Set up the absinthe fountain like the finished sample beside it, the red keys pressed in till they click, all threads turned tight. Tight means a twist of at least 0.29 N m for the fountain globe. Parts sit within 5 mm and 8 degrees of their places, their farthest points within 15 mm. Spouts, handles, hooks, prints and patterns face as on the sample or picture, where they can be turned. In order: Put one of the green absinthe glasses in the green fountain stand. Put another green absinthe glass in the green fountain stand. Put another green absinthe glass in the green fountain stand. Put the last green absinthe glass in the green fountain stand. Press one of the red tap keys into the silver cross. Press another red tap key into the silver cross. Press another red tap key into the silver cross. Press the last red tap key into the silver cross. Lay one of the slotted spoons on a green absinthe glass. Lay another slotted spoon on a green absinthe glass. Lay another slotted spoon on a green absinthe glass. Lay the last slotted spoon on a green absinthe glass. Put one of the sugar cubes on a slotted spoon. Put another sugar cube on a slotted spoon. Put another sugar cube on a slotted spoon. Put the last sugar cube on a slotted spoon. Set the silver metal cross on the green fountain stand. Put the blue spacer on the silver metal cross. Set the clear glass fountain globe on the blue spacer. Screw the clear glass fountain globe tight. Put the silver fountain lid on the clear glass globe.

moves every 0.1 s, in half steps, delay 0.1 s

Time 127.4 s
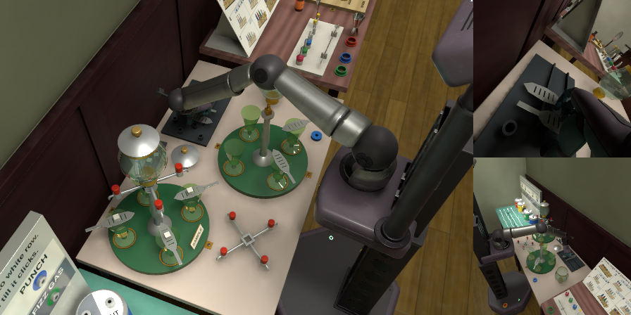C554 R471830531500600500547500588025t516519606i516575608m506544574r490540566l478540559e530727485

Rt501505500i501494500
Rt501507501i500498500
Rt500503499i500497499m500500499r500500499l501500500
Rt501504498i501495498m500500497r500500497l501500498
Rt501505499i501495500m500500501r500500501l500499501
Rt500502501i500496501
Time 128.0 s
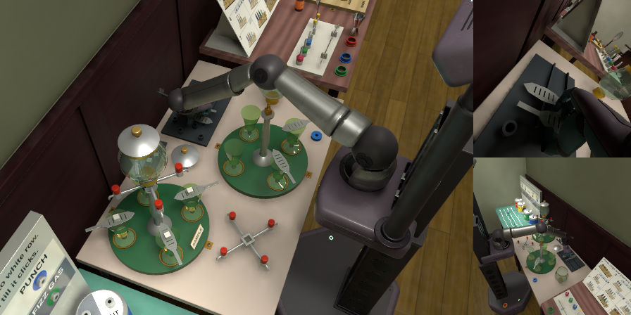C554 R471830531500600500547500588018t517524606i517570607m506544573r490541565l479540558e530726485

Rt500499500i500499500m500500501r500500501l500500501
Rt500502499i501496498m500500497r499500498l500501498
Rt500505498i501494497r500500497l501500497
Rt500506498m500500497r500500497l501501497
Rt500508497i501492497m500500497r500500497
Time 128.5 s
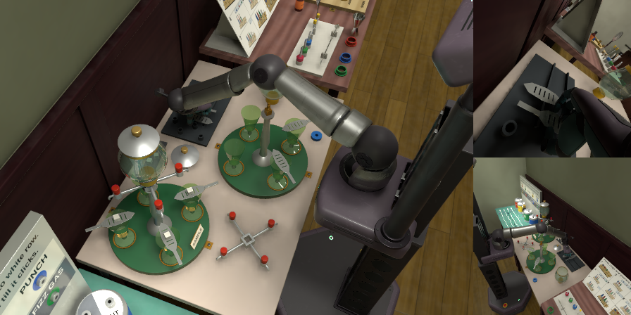C554 R471830531500600500547500588017t517524606i517569607m506544572r490540564l479539558e530726485

Rm500500497r500500497l501501498
Rm500500497r500500497l500500498
Rm500500497r500500497l500500498
hold
Rm500500497r500501497l500501498
hold
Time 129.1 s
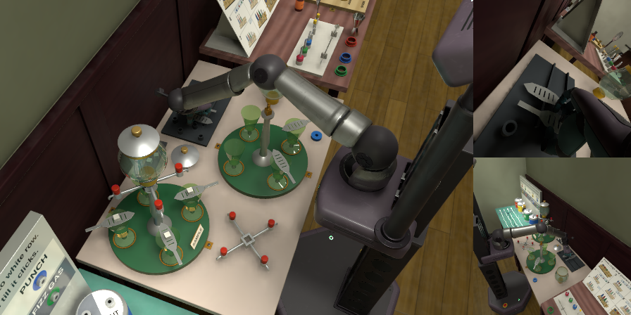C554 R471830531500600500547500588016t517525606i517569607m506544566r490540559l479540554e530726485

R502496499
R503484498500498500500m500501498r499501499l500501498
R504470495500496500500
R512450478500490500500
R522436456500482500500r500502499
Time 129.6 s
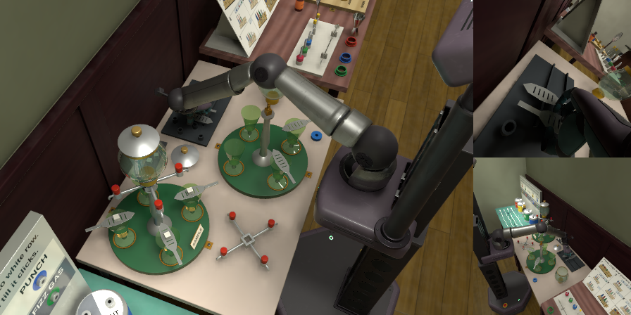C554 R471829531500600500546500589017t517525606i517569607m506545563r490542557l478542551e530725485

R536424428500474500500
R546418408500466500500
R555416395500462500500
R560418388500458500500
R563422386499454498500
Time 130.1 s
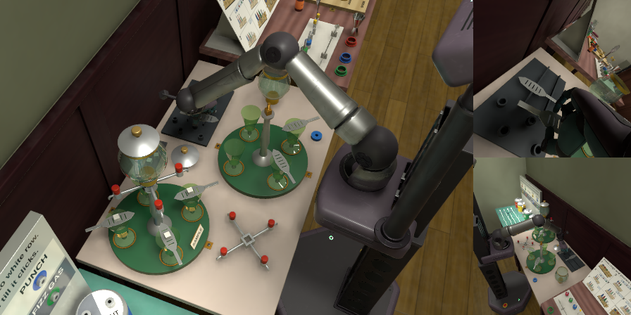C554 R477815518499600500530500595017t517525606i517569607m506545563r490543556l478542550e537703483

R568426385499452498500
R573434386499452498500
R579442385499452498500
R580452382499452498500
R580464382500454500500
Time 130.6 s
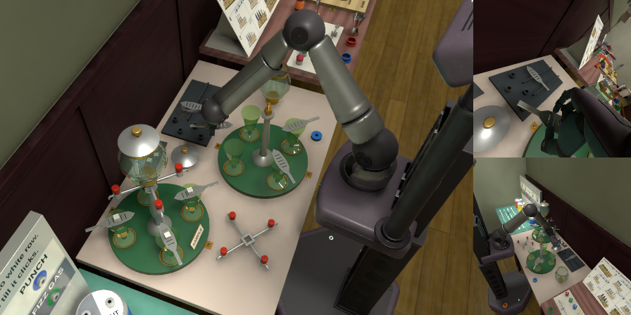C554 R490801496500600500499500600017t517525606i517569607m506545563r490543556l478542550e549680474

R571484395500458500500
R558502412500466500500
R538510444499476498500
R522508470
hold
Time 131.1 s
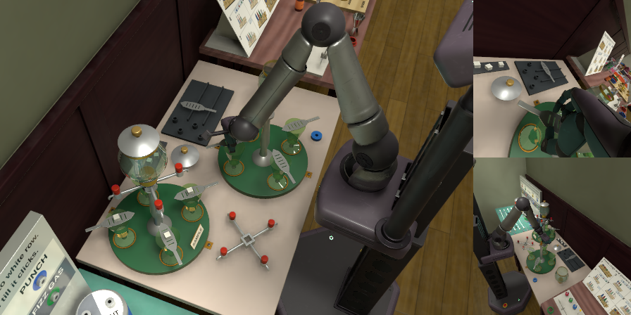C554 R503798477500600501473499596017t517525606i517569607m506545563r490543556l478542550e556670465

hold
hold
hold
R500508500500496500500
R499516498500492500500
R499520498
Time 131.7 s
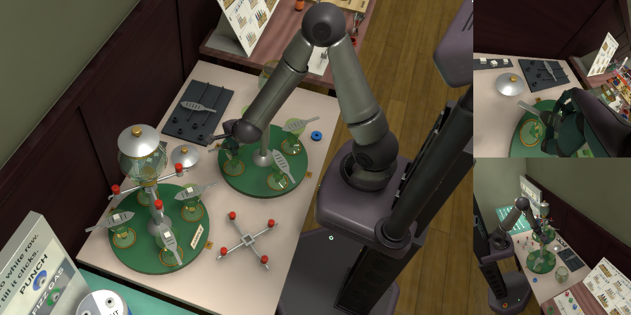C554 R504798475500600500470500595017t517525606i517569607m506545563r490543556l478542550e556670465

R501518497
R502512499
hold
hold
hold
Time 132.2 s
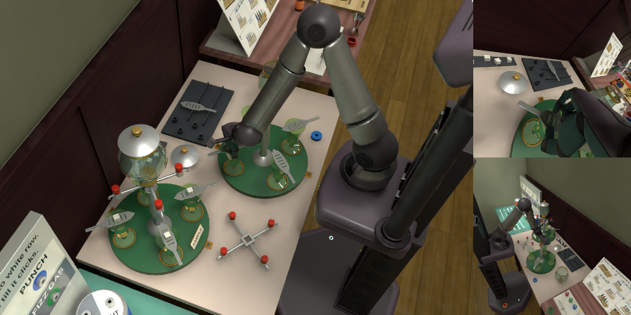C554 R503802475500600500467500594017t517525606i517569607m506545563r490543556l478542550e553672466

hold
Rt500504499i501496499
Rt501500500i500499500
Rt500498500i500502500
Rt499495501i499505500
Rt499494500i499506500m500499503r500499502l500499501
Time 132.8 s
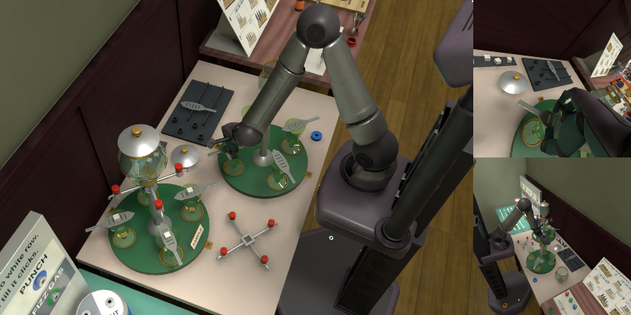C554 R503802475500600500467500594018t517524606i517569608m506545563r490543556l478542550e553672466

Rt499496500m500499507r500498505l501498505
Rm500498507r500499504l500499504
Rm500500506r500498506l501498504
R503494501m500500505r500499505l500499504
R503484501l501499504
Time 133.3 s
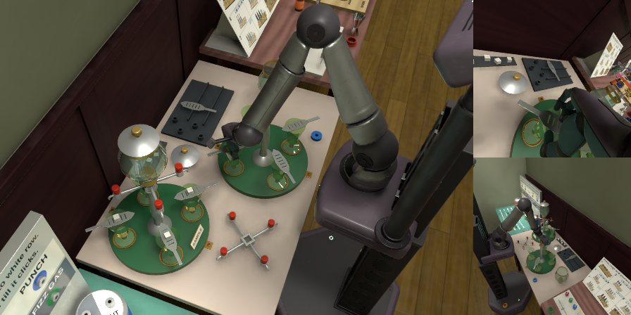C554 R503802475500600500467500594025t516519607i516575608m506543570r490542561l478540555e553672466

R503468501r500500502l500500503
R502452499r500500502
R502452499
R502464499
R503482501
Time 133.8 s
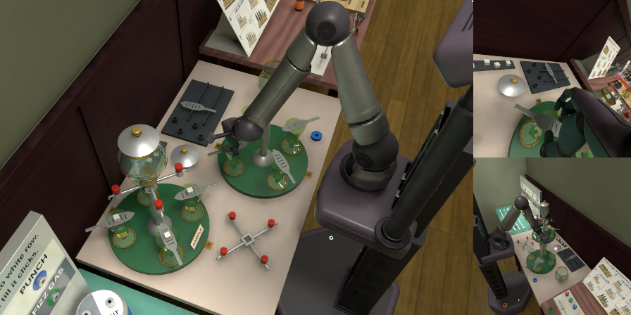C554 R503795475500600500467500594025t516519607i516575608m506543574r490541566l478539559e558668464

hold
hold
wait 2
R489502528500506500500
R476508557500512500500
R460516591500518500500
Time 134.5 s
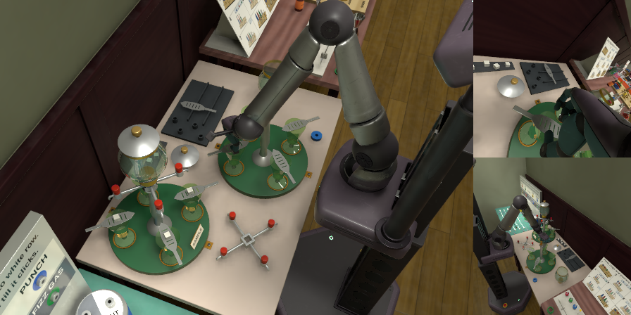C554 R503794475500600500467500594025t516519607i516575608m506543574r490541566l478539559e559667463

R451524610501520502500
R445532621501520502500
R442538623501516502500
R439544622500516500500
R438550621500520500500
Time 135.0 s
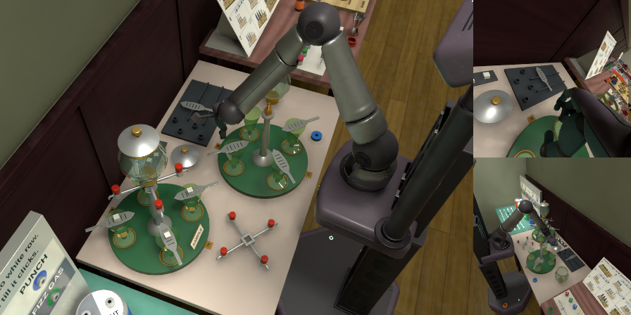C554 R493799495500600500479500598025t516519607i516575608m506543574r490541566l478539559e554676472

R441552621501526502500
R444552622501532502500
R448552624501538502500
R449552623501542502500
R451554622501544502500
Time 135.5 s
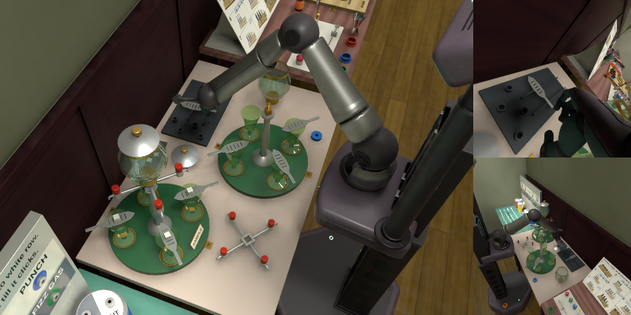C554 R481809519500600500497500600025t516519607i516575608m506543574r490541566l478539559e545692483

R452556617501544502500
R461558600501540502500
R470556577500532500500
R483542548500522500500
hold
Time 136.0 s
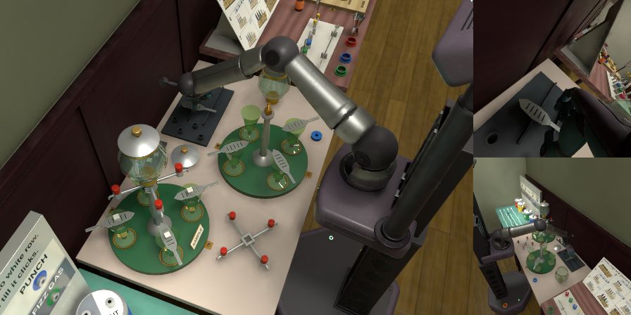C554 R472820541500600499524501597025t516519607i516575608m506543574r490541566l478539559e537717489

hold
hold
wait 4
R500498500
hold
hold
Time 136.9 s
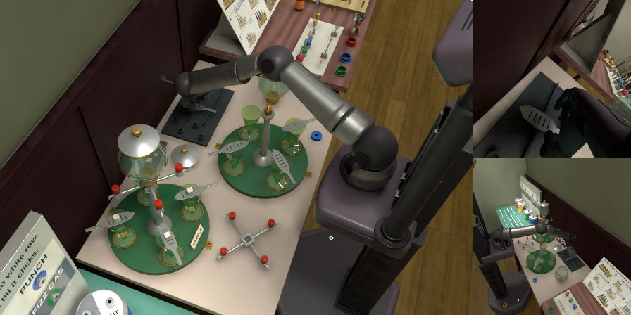C554 R471823544500600499529501596025t516519607i516575608m506543574r490541566l478539559e535723490

hold
R502512499
R503524498
R503536498
R503540498
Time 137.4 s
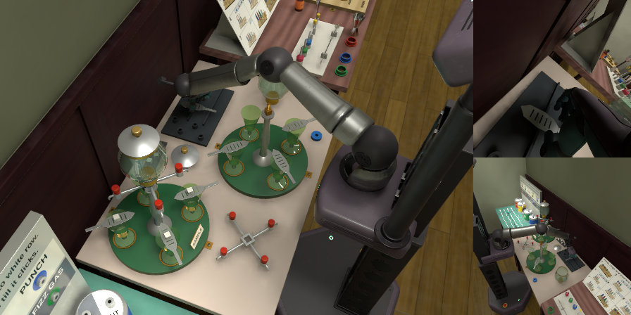C554 R471825544500600499529501596025t516519607i516575608m506543574r490541566l478539559e535724490

R502530499
hold
hold
hold
hold
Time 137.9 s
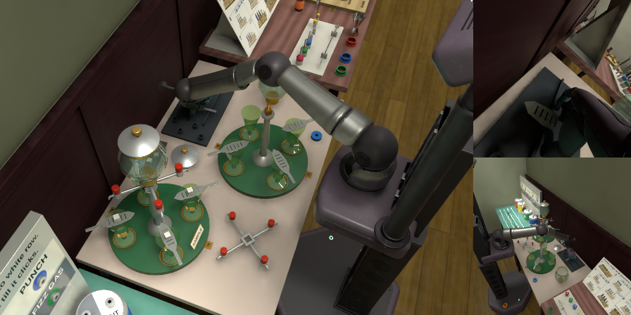C554 R471830544500600499529501596025t516519607i516575608m506543574r490541566l478539559e534728490

Rt501512500i501489500
Rt500502499i500498499r500500499
Rt501502500i501497500r500499500
Rt500501500i500499500
Rt500500499i501494499m500500499r500500499l501500499
Rt500503498i501491497m500500497r500500497l501500497
